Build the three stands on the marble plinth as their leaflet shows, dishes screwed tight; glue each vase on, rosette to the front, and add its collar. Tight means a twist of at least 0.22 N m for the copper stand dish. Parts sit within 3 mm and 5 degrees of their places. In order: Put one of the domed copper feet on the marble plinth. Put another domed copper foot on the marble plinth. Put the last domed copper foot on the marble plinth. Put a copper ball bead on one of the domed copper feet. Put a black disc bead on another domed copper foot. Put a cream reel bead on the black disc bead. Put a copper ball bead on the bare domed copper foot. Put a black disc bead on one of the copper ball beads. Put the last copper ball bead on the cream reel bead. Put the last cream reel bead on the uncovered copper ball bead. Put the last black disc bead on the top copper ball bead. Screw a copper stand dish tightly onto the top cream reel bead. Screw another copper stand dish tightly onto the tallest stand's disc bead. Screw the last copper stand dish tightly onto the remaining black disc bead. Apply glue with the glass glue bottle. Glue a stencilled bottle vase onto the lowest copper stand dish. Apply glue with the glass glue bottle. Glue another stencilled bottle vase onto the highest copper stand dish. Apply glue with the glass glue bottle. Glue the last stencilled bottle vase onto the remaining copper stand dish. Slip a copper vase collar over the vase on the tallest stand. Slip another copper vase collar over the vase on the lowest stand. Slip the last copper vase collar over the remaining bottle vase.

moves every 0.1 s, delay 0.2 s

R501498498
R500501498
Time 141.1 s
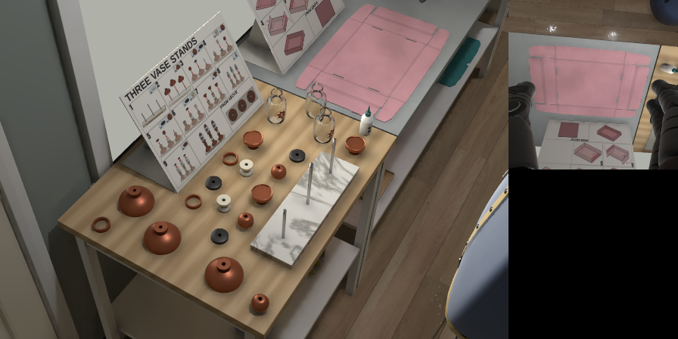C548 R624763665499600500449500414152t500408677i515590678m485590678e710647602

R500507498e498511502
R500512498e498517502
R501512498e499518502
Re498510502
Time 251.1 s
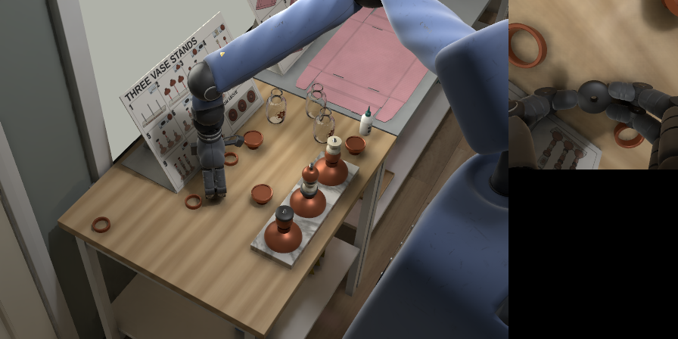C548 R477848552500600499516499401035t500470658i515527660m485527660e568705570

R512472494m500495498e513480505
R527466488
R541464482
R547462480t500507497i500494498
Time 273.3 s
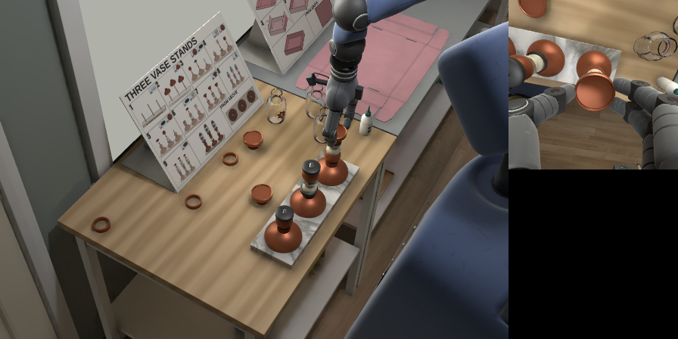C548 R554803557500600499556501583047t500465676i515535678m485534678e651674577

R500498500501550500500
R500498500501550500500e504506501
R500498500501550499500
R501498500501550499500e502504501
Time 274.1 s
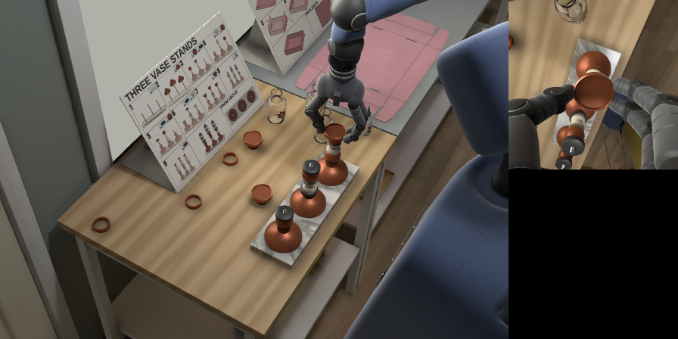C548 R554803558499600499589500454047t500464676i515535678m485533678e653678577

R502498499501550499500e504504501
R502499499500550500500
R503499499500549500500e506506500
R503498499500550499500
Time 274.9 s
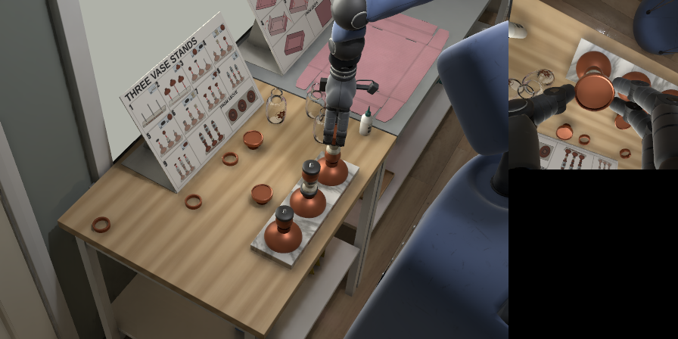C548 R554803558499600500473499404047t500465676i515535678m485534678e654681578

R502498497501549499500e501503500
R502499497501549499500
R501499496500550500500
R501499496500550500500e504507501
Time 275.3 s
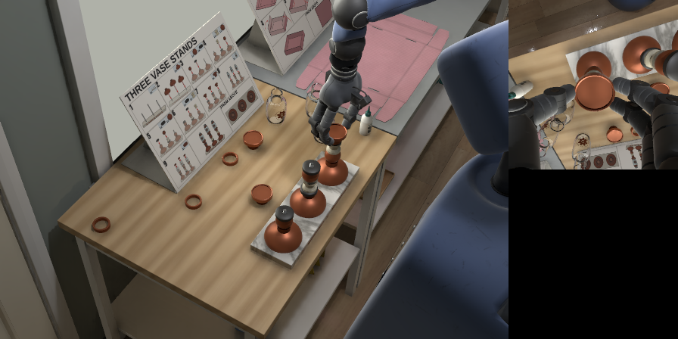C548 R554803558500600500412500453047t500465676i515535678m485534678e654683578

R501498497500550499500e501503501
R500499497500550499500
R499499497500550499500e501505501
R500498497500550500500
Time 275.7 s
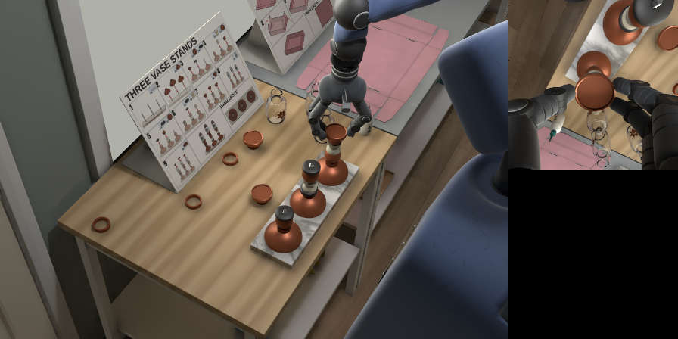C548 R555803558500600500403500524047t500465676i515535678m485534678e655685579

R499498497500548500500e502504500
R499499498500533499500
R499498498500514499500
R499498498500503500500
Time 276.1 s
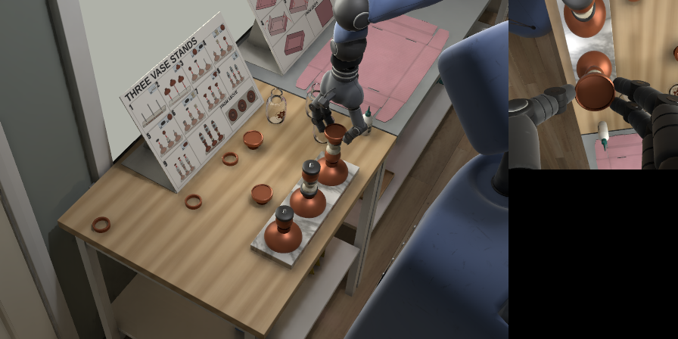C548 R555803557499600500440500580047t500465676i515535678m485534678e655686579

hold
Rt500509498i500494499m500493498
R499498498500501500500t500504499i500497499m500497499
R499498498500502500500t500499500i500501500m500501500e501496499
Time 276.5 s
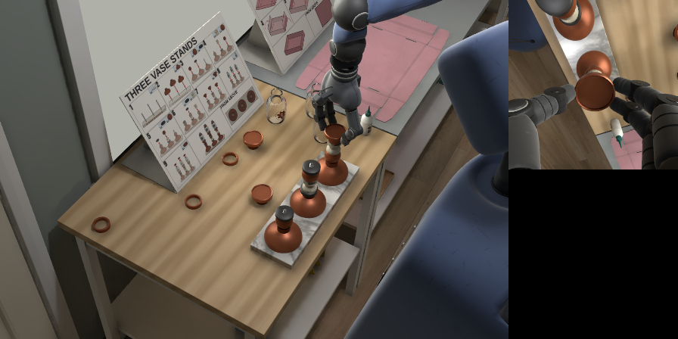C548 R555803557500600500445500584047t500465676i515535678m485534678e655686579

Rt500498500i500502500m500502500e499490498
R500498498500497500500t500497500i500503500m500503500e500490498
R500499498500482500500t500497500i500504500m500504500e499493498
R501499499500463500500i500502500
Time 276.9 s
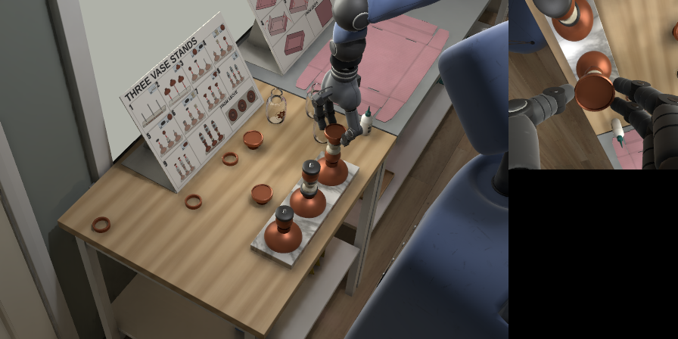C548 R554803557500600500447500585051t500463676i515537678m485536678e654683578

R501499499500453500500t500498500i500501500e502498499
R501498499499450500500
R500498499500450500500t500499500e500497499
R500499499500450500500
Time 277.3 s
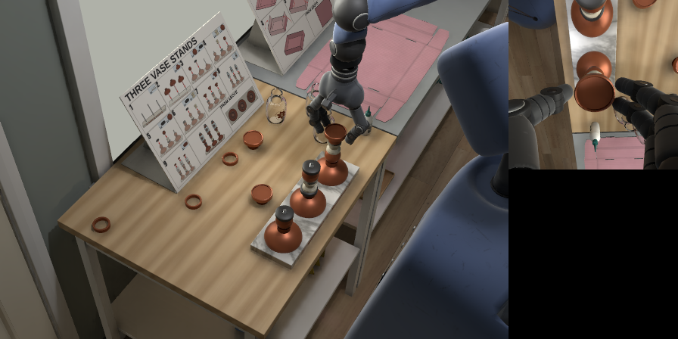C548 R555803557499600500416500554056t500460676i515539678m485539678e654681578

R500498499500450500500e500496499
R500498499500450500500
R500498500500450500500e500495499
R500499499500451500500
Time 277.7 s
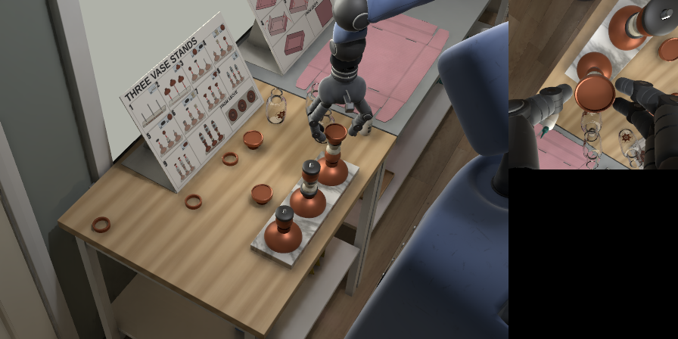C548 R555803558500600500401500484057t500460676i515539678m485539678e653679578

R499499499500452500500e502504501
R499499499500452500500
R500499499500451500500
R500498499500451500500e503498500
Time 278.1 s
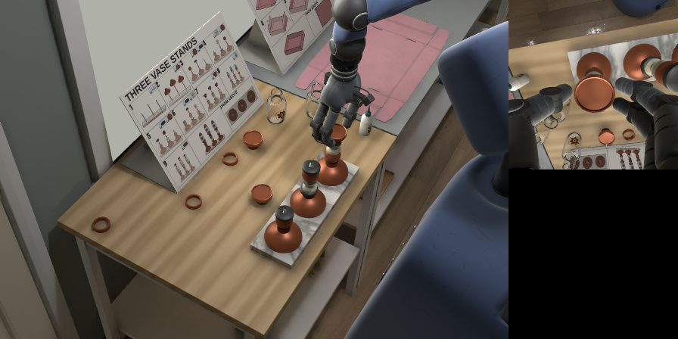C548 R555803558500600500436500423057t500460676i515539678m485539678e653678577

R499498499500450500500
R499498499500450500500e500496499
R499499498500450501500
R499498498500451501500e500496498
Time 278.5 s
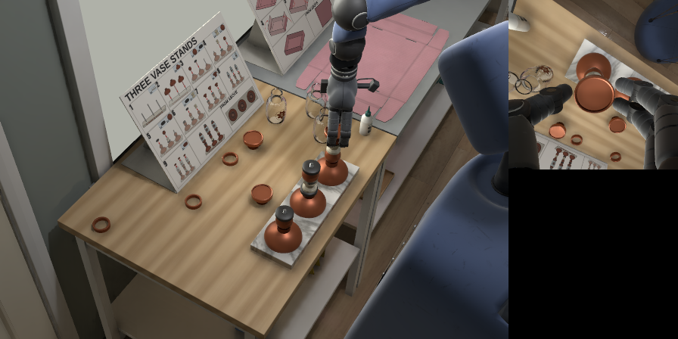C548 R554803558500600500511500401057t500460676i515539678m485539678e652677577

R499499498500451500500
R499499498500450500500e500496500
R500499498500450500500
R500498498500450500500e501496499
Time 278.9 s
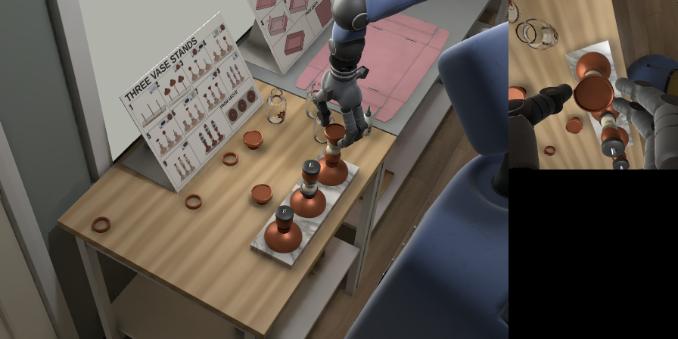C548 R554803558500600500574500433057t500460676i515539678m485539678e651675577

R500498498500450500500
R499498498500450501500e501495498
R500499498499450500500
R500499498500450500500
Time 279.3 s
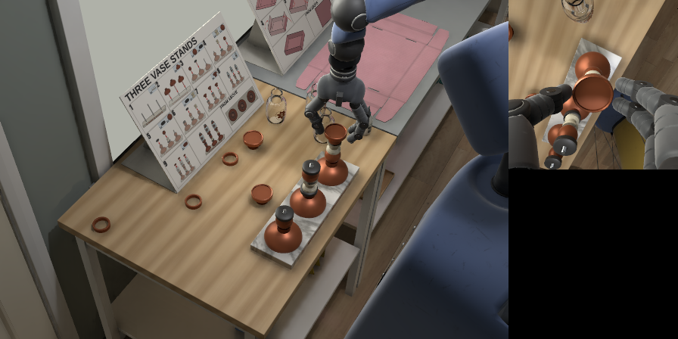C548 R554803558500600500600500499057t500460676i515539678m485539678e651673576

R500498498500451500500e500496499
R500498498500451500500
R500498497500450500500e500495499
R501499497499450500500
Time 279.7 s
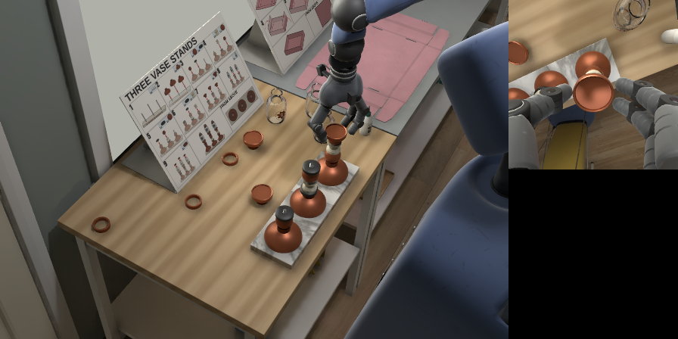C548 R554803558500600500575500566057t500460676i515539678m485539678e649670576

R501498498499450500500e502496499
R501499499500451501500
R500498499500461501500
R500498498500480500500
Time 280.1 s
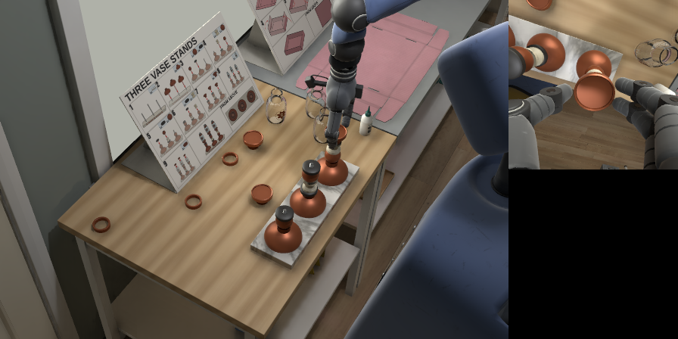C548 R554803557500600500512500599057t500460676i515539678m485539678e649668575

hold
hold
hold
R500499499500499500500t500505500i500495500m500495500
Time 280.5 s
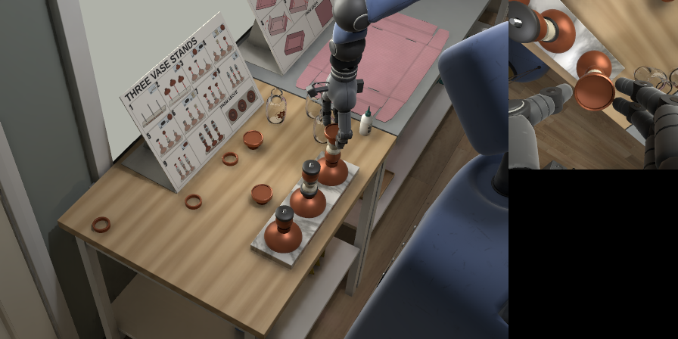C548 R554803557500600500486500599057t500460676i515539678m485539678e649668575

R500499499500498500500e504509502
R500499499500500500500t500505500m500495500e506513503
R500499499500505500500t500499500i500500501m500495500e506514503
R499499498500522500500t500501500m500499500e503510502
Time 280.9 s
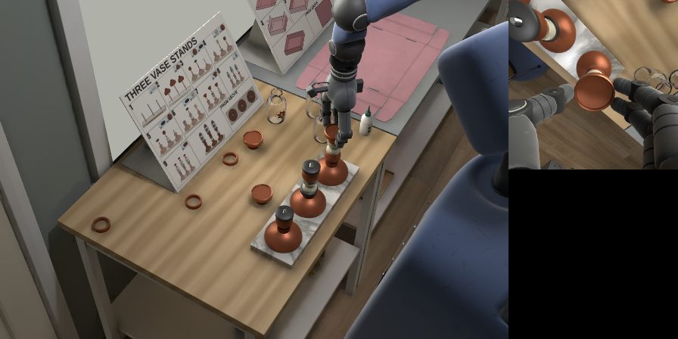C548 R554803557500600500485500599050t500463677i515536678m485535678e650670576

R499499498501539500500t500505499i500497499m500498499
R499498498501548499500t500509498i500493498m500495499
R499499499500550499500t500511497i500492498m500492498e503508502
R499499499500550500500
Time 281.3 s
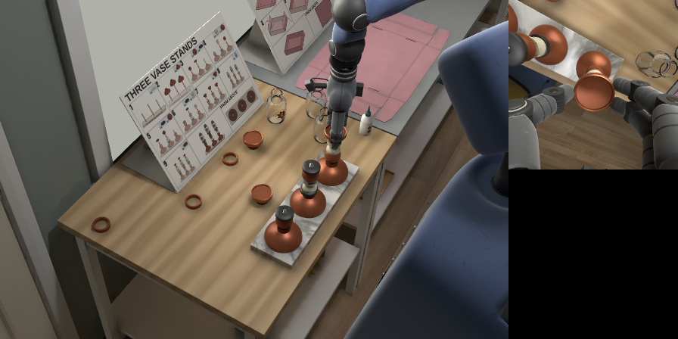C548 R554803557500600500523500597049t500463677i515535678m485535678e651673576

R500498499501550500500e505507501
R500498500501550500500t500510498
R500498500501550500500e503506501
R500498500501550500500
